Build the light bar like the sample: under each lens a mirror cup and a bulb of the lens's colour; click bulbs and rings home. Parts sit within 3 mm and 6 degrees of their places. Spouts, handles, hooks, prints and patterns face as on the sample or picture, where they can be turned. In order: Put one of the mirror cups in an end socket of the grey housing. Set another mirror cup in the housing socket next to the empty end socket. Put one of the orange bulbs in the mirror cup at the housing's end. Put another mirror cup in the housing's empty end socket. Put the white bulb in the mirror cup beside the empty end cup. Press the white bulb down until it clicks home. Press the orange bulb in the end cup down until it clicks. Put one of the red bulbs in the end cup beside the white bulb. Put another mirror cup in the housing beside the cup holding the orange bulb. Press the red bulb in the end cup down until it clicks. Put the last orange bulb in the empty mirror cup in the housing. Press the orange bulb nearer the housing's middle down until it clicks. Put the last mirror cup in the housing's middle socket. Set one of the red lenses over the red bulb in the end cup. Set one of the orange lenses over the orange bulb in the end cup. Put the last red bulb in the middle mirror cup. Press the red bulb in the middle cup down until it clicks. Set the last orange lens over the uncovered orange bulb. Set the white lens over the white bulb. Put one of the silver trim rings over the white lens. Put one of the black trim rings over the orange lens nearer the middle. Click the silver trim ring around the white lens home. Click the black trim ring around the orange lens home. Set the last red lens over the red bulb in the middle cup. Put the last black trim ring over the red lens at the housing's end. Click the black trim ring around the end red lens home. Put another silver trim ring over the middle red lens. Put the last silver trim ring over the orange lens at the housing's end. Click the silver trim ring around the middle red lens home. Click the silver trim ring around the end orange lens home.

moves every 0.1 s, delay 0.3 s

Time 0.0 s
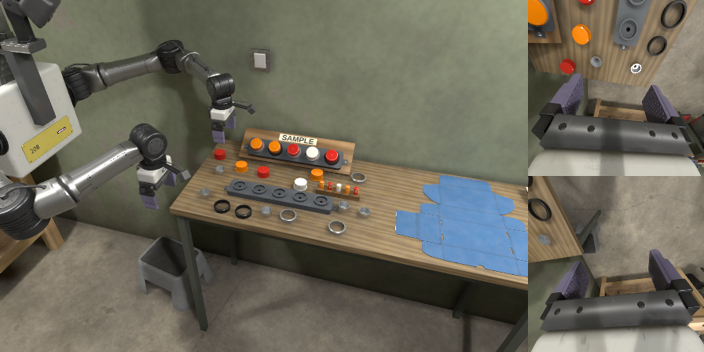C538 R426672451500600500472500404094e363642402 L464672534500600500472500404094e413624598

hold
R500499500 L500499500
R500495500e500495500 L500495500e500495500
R500490500e500490500 L500490500e500490500
R500485500e500485500 L500485500e500485500
R500481500e500482500 L500481500e500482500
R500477500e500478500 L500477500e500478500
R501473500e501475501 L500473500e500475500
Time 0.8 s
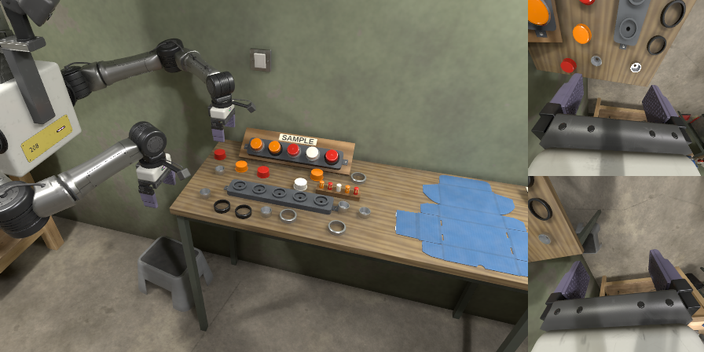C538 R426671451500600500472500404094e363640402 L464671534500600500472500404094e413622598

R501474500e500475500 L500474500e500475500
R500475500e500475500 L500475500e500476500
R499478500e500477500 L500478500e500477500
R500476500e500476500 L500476500e500477499
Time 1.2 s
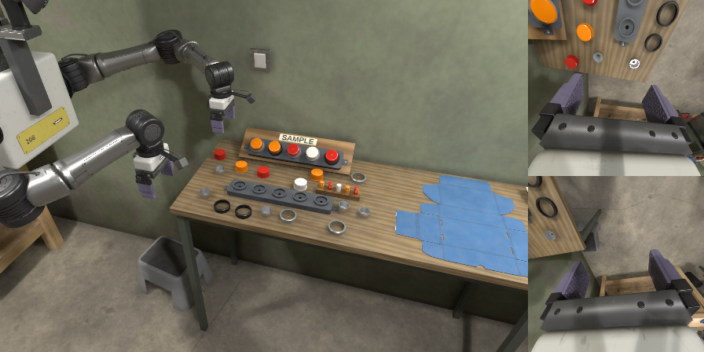C538 R426661451500600500472500404094e363631402 L464661534500600500472500404094e413614598

R500479500e500479500 L500479500e500480499
R500482500e500483500 L500482500e500483500
R500483500e500484500 L500483500e500483500
R500483500e500483500 L500483500e500482500
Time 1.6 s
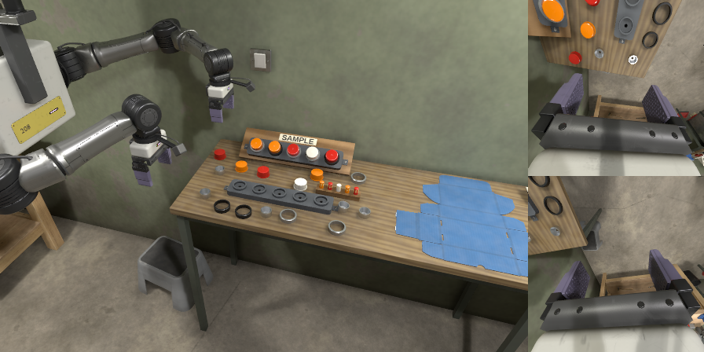C538 R426651451500600500472500404094e363621402 L464651534500600500472500404094e413604598

R500482500e500482500 L501482500e500482500
R500481500e500481500 L500481500e500481500
R500482500e500481500 L500482500e500481500
R500482500e500481500 L500482500e500481500
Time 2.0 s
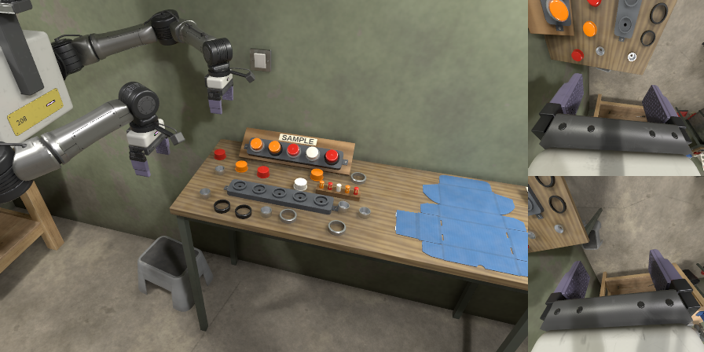C538 R426643451500600500472500404094e363614402 L464643534500600500472500404094e413596597

R500482500e500481500 L500482500e500481500
R500480500e500481500 L500481500e500481500
R500481500e500481500 L500481500e500481500
R500482500e500481500 L500481500e500482500
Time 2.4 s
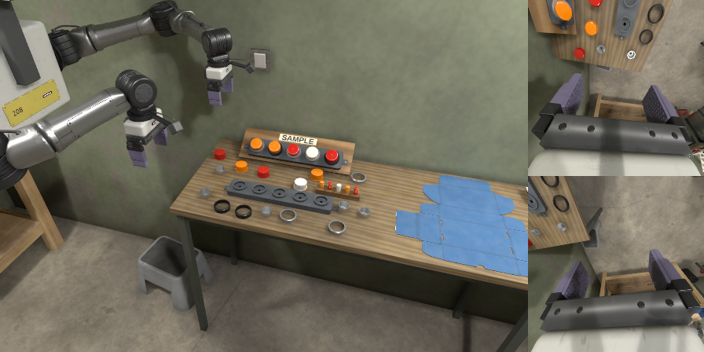C538 R426636451500600500472500404094e363606402 L464636534500600500472500404094e413589597

R500483500e500482500 L500482500e500482500
R500481500e500482500 L500481500e500482500
R500481500e500482500 L500482500e500482500
R500482500e500482500 L500482500e500482500
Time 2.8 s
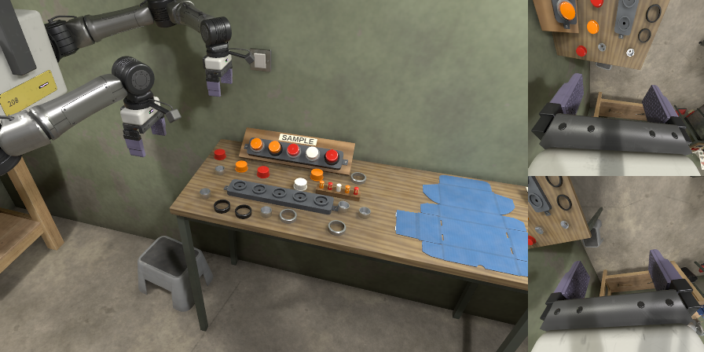C538 R426628451500600500472500404094e363598402 L464628534500600500472500404094e413581597

R500483500e500483500 L500483500e500482500
R500482500e500482500 L500482500e500482500
R500483500e500482500 L500483500e500482500
R500483500e500482500 L500483500e500482500
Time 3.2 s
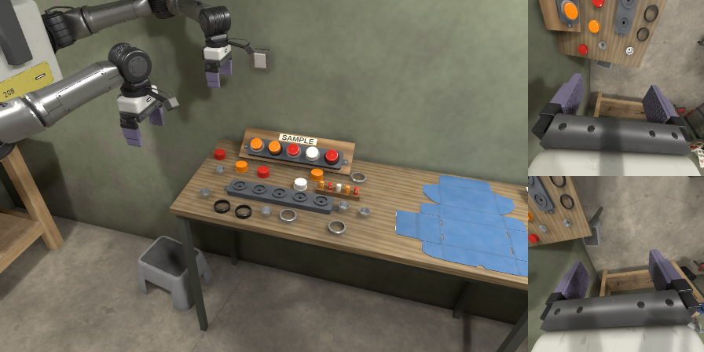C538 R426620451500600500472500404094e363591402 L464620534500600500472500404094e413573597

R500484500e500483500 L500484500e500483500
R500488500e500486500 L500488500e501485500
R500493500e500491500 L500493500e501490500
hold
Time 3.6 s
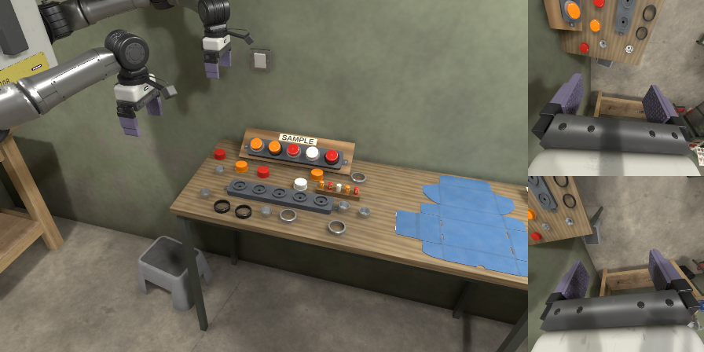C538 R426613451500600500472500404094e363583402 L464613534500600500472500404094e413566597

hold
L499500500
hold
hold
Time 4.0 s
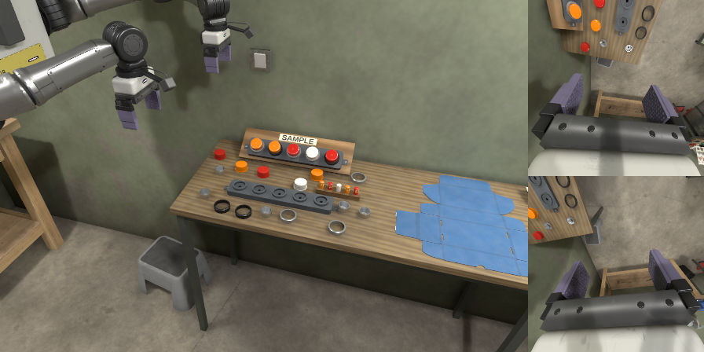C538 R427610451500600500472500404094e363579402 L465610534500600500472500404094e413562598

R500500500
R499502501501501500500
R499505504504501500500
R497508508507502501500
R496511513511504501500e495509495
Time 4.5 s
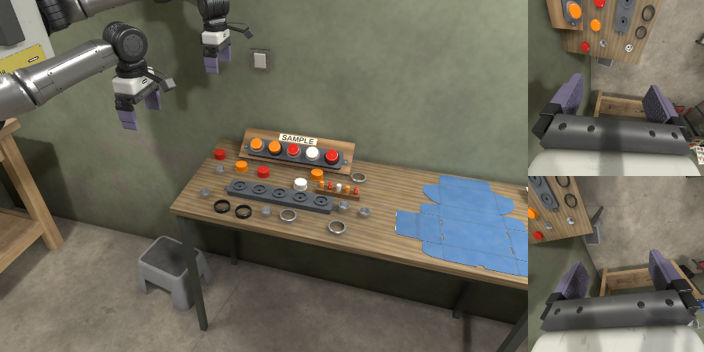C538 R426610451500600500472500404094e363579402 L464610534500600500472500404094e413562598

R495514517514506501500e494510494
R493517519517508502500e491516492
R491517522520510504500e490520492
R489517526523512505500e489523492
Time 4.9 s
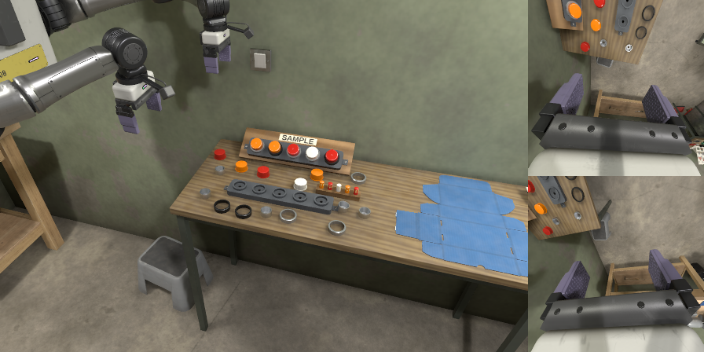C538 R425614455499599512468511406094e362582401 L464610534500600500472500404094e413562598

R488515528525514507500e486526491
R487512528528517509500e484527490
R486508529530520512500e482527490
R486504527532522515500e478529489
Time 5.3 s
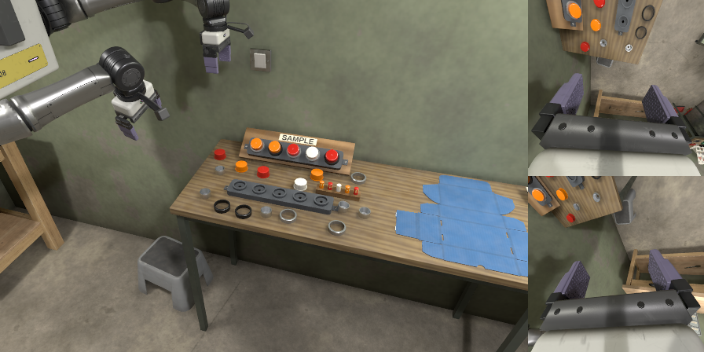C538 R421621464497591540453534419094e358590398 L464610534500600500472500404094e413562598

R488500524533524518500e476530490
R490497518534526521500e473530490
R492495512535528525500e470529490
R495494505536529528500e467529490
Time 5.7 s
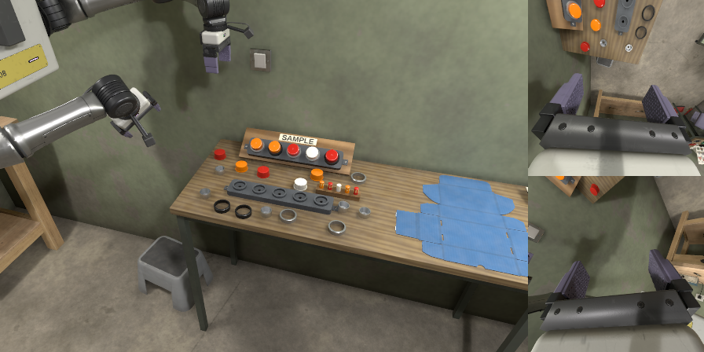C538 R415624476499566575425550456094e351601394 L464610534500600500472500404094e413562598

R499495497536530531500e465528491
R502498488536531535500e463526492
R504503480537531538500e462523493
R504511473536531539500
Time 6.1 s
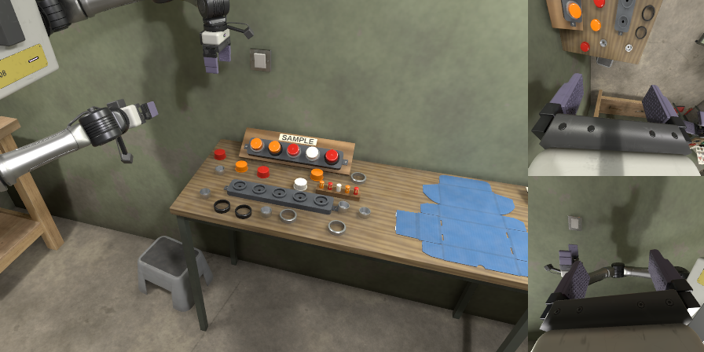C538 R413622480518526595404525511094e339613390 L464610534500600500472500404094e413562598

R502519467535531541500
R499529462535532542500
R494537459534532542500
R487546458532532543500
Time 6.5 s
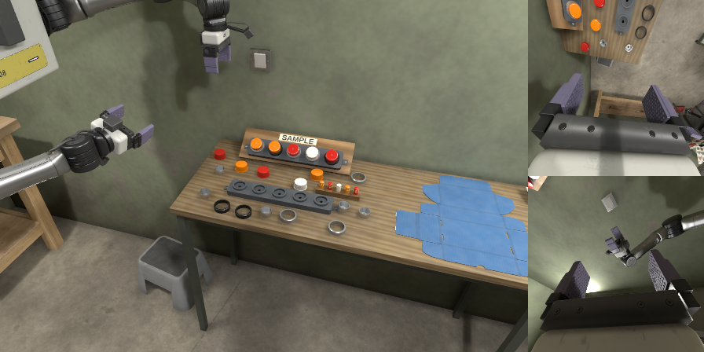C538 R414624471553499584423457548094e324622386 L464610534500600500472500404094e413562598

R479552459530531543500
R471557461527531542500
R462559466525531542500e464500497
R453558470522530540500e467498497
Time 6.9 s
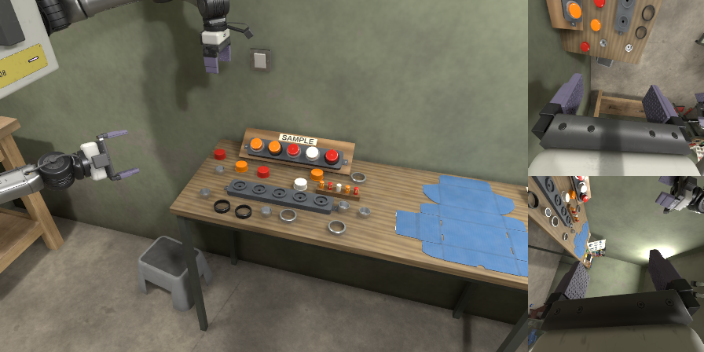C538 R411640454584510553489407535094e307627383 L464610534500600500472500404094e413562598

R446555475519529539500e469496497
R440551479516528538500e472493497
R436544484513526536500e475491498
R434538488509524535500e477491498
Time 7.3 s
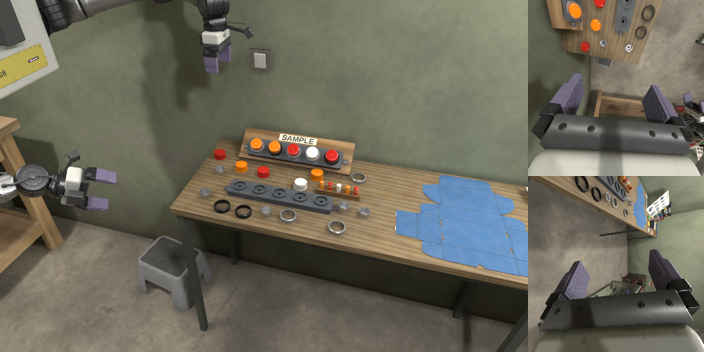C538 R394664440584549525552415494094e292627382 L464610534500600500472500404094e413562598

R435530491507522532500e480491498
R437523493505520530500e483491498
R441517495503518527500e486491498
R446512497501515524500e488492498
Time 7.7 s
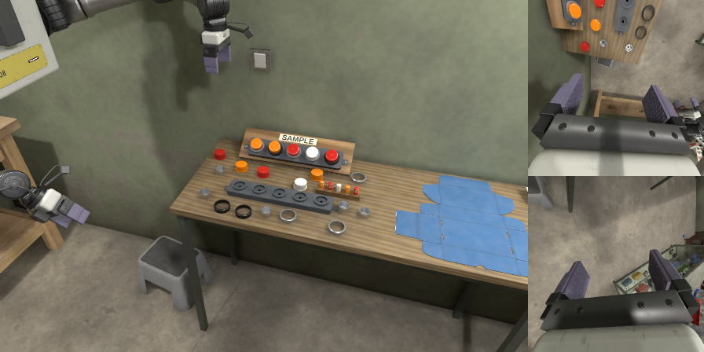C538 R367682433555583509578454457094e281623380 L464610534500600500472500404094e413562598

R452507498500512521500e490493499
R458504498500510518500e491494500
R466501499500508515500
R474501500499506512500
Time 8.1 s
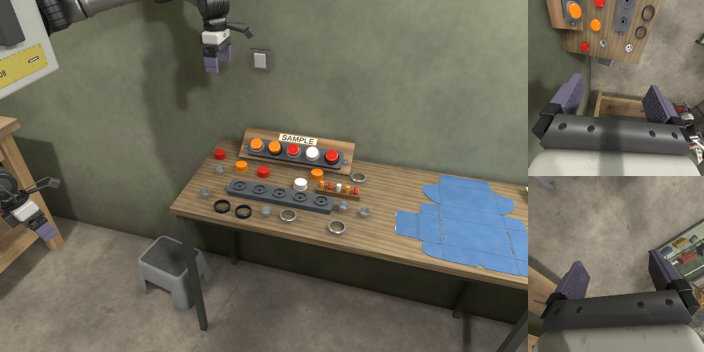C538 R343688431522597503576484436094e274619379 L464610534500600500472500404094e413562598

R482500500499504508500
R490500500500502505500
hold
hold
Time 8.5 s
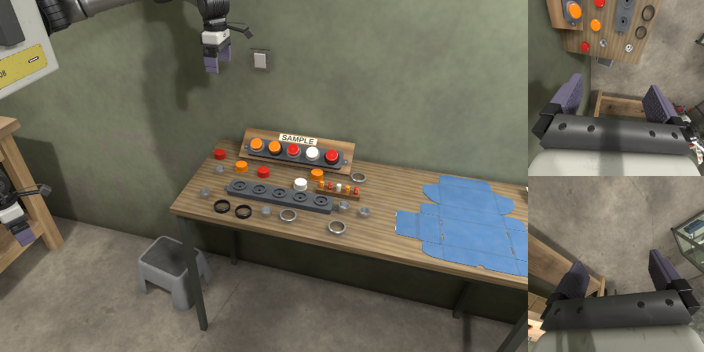C538 R330689431503600500570498428094e271616379 L464610534500600500472500404094e413562598

hold
hold
L495507495500501500500
L488516490
L479527483500502500500
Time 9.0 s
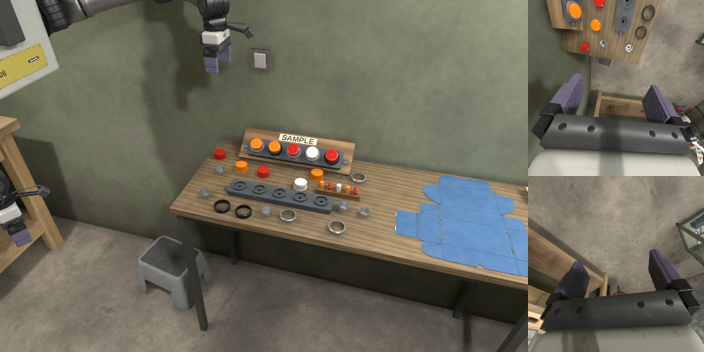C538 R328689431500600500569501428094e271616378 L464610534500600500472500404094e413562598

L472534479500503500500
L468538477500504500500
L465538478500504500500e503514494
L463538480500504500500e502512495
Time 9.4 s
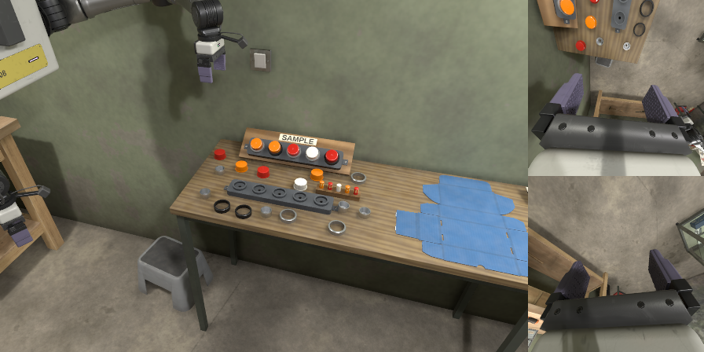C538 R328689431500600500569500428094e271616378 L458617529500600500470500405094e413564597

L462537483500504500500e502513495
L459537486500504501500e502515495
L458535488499504501500e502516494
L456535492500504500500e502517496
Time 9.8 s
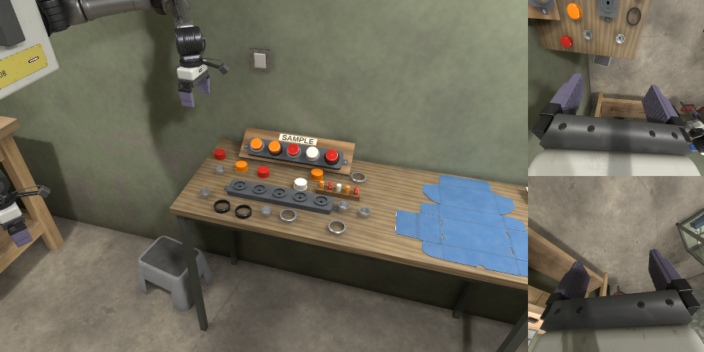C538 R328689431500600500569500428094e271616378 L444633520501600500465501406094e415570595

L455533495500504500500e501516497
L454532497500504500500e501514495
L452531500500504501500
L452527503500504500500
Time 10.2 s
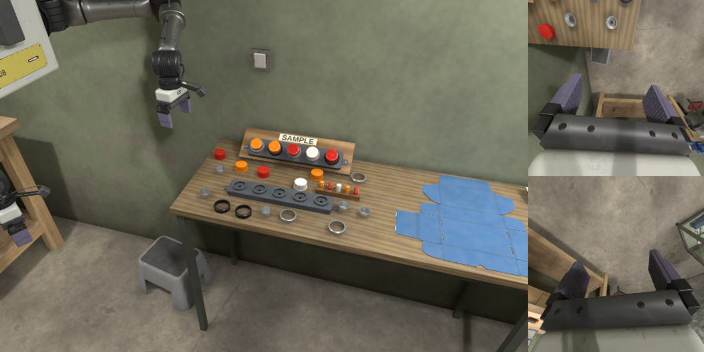C538 R328689431500600500569500428094e271616378 L426648515501600500459501409094e416577593

L451526506500504500500
R500500500 L450526509500504500500
L450524511500504501500e498520496
L450522513500504501500e498519496
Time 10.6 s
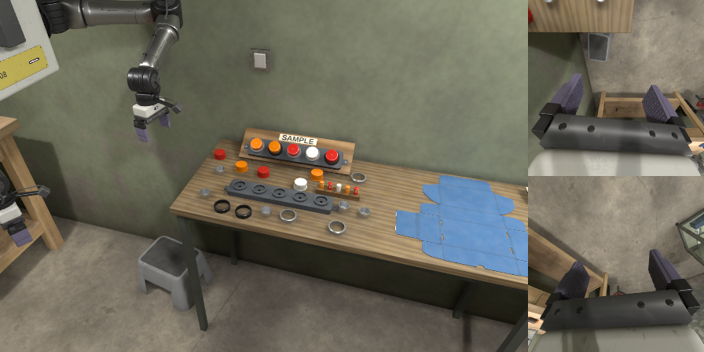C538 R328689430500600500569500428094e271616378 L407660515501600500454501411094e416583591

L450520514500504500500e498520495
L449521515500504500500e497525494
L449520515500504500500e495529492
L450520515500504500500e493533491
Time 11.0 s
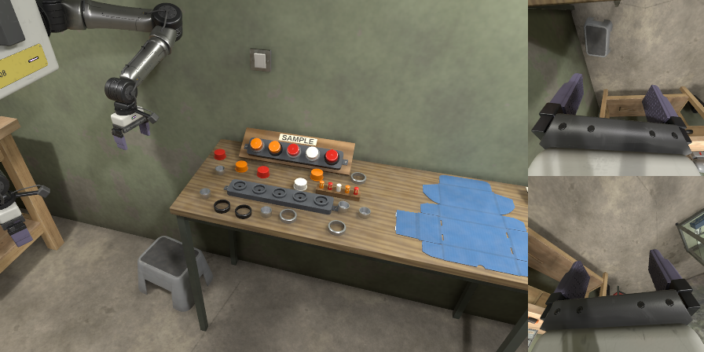C538 R328689430500600500569500428094e271616378 L386670519500600500449500414094e415591589

L449520516500504501500e492533489
L449520516500504501500
L449520516500503500500
L449520515500504500500
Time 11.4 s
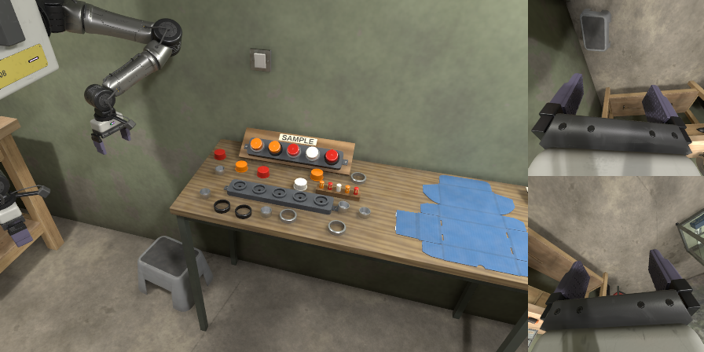C538 R328689430500600500569500428094e271616378 L368677525501600500445500416094e413603586

L450520515500504500500
L455518514500503500500e475545496
L461516512500503500500e474541501
R500500500 L472511509e478530504
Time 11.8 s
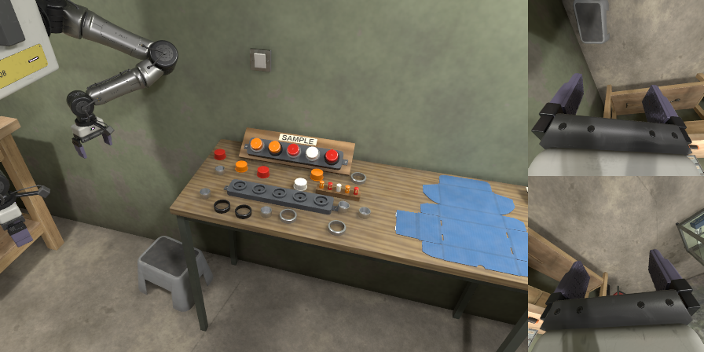C538 R328689430500600500569500428094e271616378 L344686531500600500440500420094e408620581

L483507505e485519505
L493503502e492509504
L498501501e497503502
L500500500500501500500
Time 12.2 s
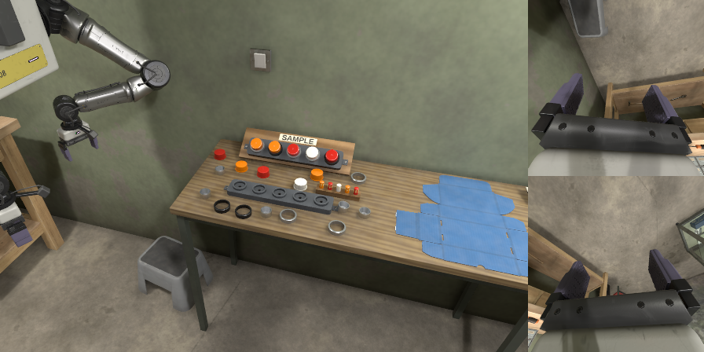C538 R328689431500600500569500428094e271616378 L330692535500600500437500422094e398636580

hold
hold
hold
B502500503
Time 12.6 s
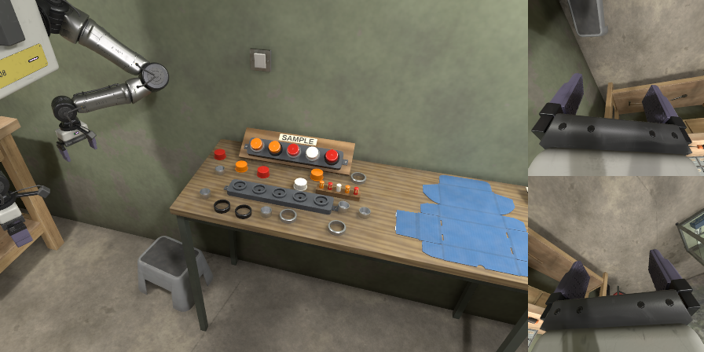C538 R328689430500600500569500428094e271616378 L328693536500600500437500422094e396638581

B506500508
B510500514
B515500520
B519499526
B524499532
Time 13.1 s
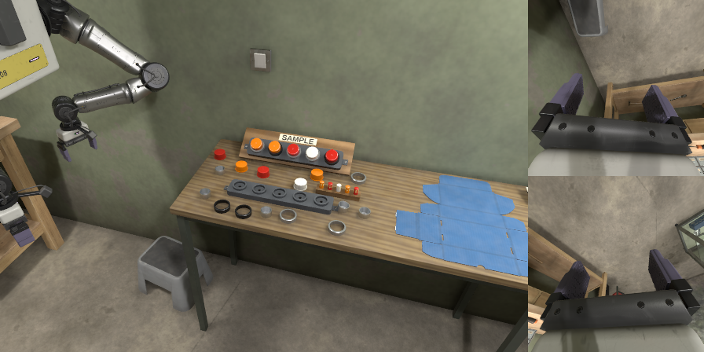C538 R329689431500600500570501428094e273616378 L328693536500600500437500422094e396638582

B528498538
B533497542
B538496548
B542494552
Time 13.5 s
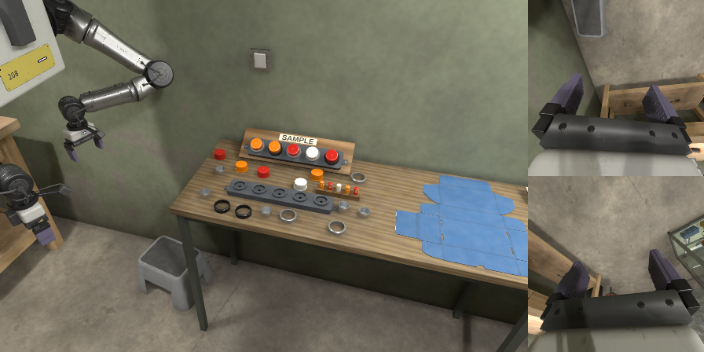C538 R345689431500600500576500435094e290616374 L336693536500600500444500417094e399638586

B546491557
B551489561
B555486565
B559481568
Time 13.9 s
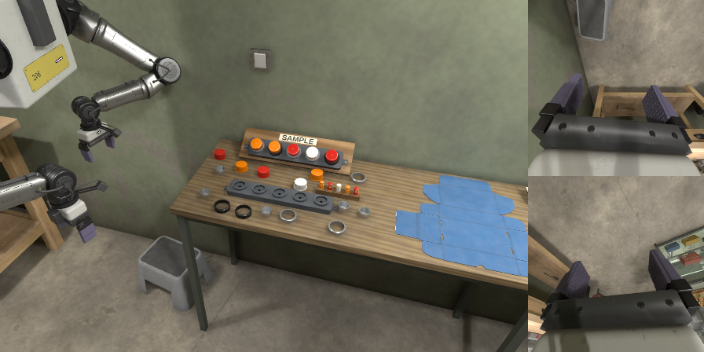C538 R373689433500600500584500446094e324616369 L349693535500600500456500410094e403638594

B561477571
B563473574
B565469577
B565464578
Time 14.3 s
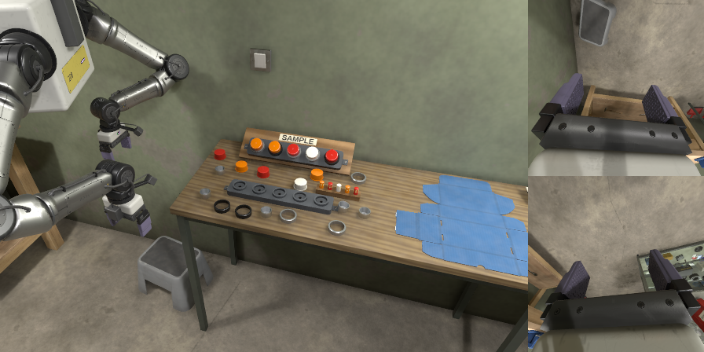C538 R410689437500600500593500462094e373616366 L367693533500600500474500403094e409638601

B565459579
B563454580
B561450581
B558448580
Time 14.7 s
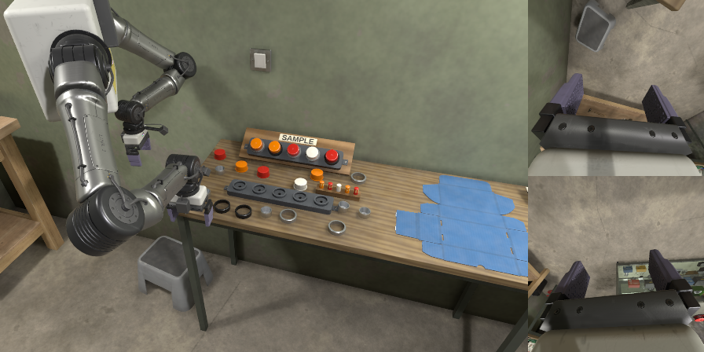C538 R453689444500600500599500484094e431616368 L390693529500600500496500400094e416638605

B555445580
B550443579
B545442577
L499500500 B540442575
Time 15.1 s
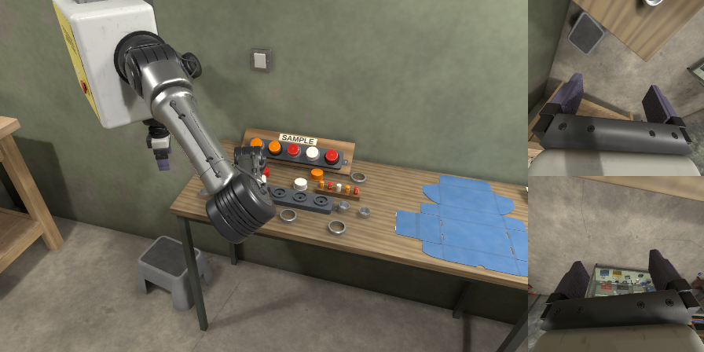C538 R494689455500600500600500507094e490616376 L413693522500600500519500402094e421638604

B535442573
B530444571
B526445568
B522449564
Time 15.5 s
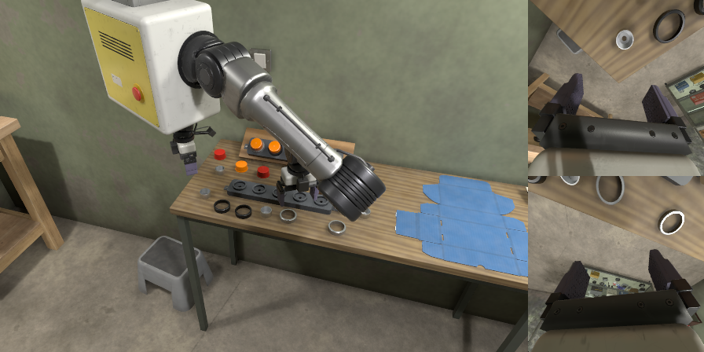C538 R529689467500600500596500529094e543616390 L435693515500600500540500408094e425638597

B517452559
B513456555
B510460551
B508465546
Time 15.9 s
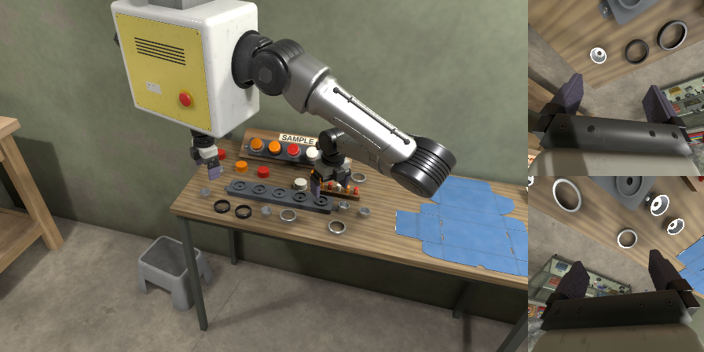C538 R553689478500600500589500546094e583616407 L452693507500600500557500418094e427638586

B506469542
B504473536
B503477530
B502482524
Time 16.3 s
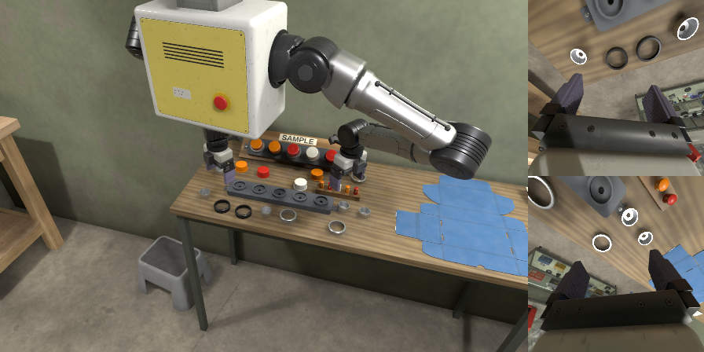C538 R567689487500600500581500559094e609616421 L463693502500600500568500427094e427638576

B501487519
B500491513
hold
hold
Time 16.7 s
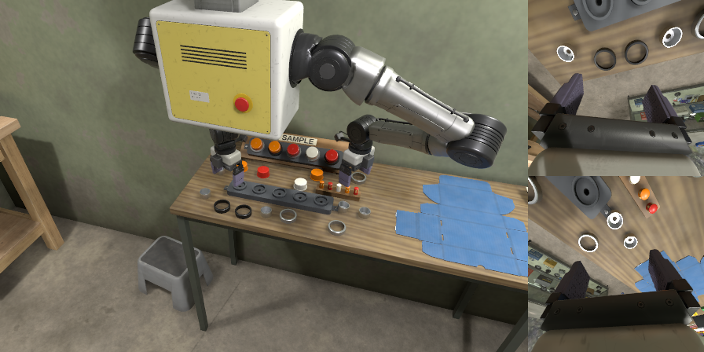C538 R574689492500600500576500565094e622616431 L469693498500600500573500432094e427638569

hold
hold
hold
R500500500500500500461 L499501501500500500461
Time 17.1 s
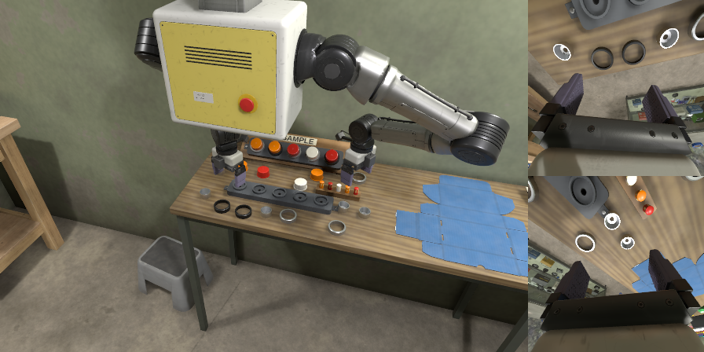C538 R575689493500600500575500566094e625616434 L470693497500600500575500434094e427638567

R499504501 L494505505500502500500e486501499
R498509501 L488511509500504500500e470501497
R497521502 L478520515500508500500e451500493
R496531502 L471528521500512500500e439497489
